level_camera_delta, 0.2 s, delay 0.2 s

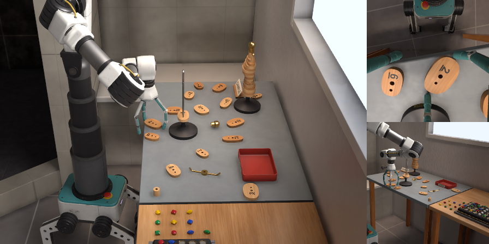R -148 1272 1940, 0 100 0, 63 0 78, 109, tips 0 -62 200, 53 30 200, -53 30 200. Base. Camera 1285, 0 54 84, 100 0 0

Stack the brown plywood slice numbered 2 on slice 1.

R500500500500500500476t500500500i490495500m511495500
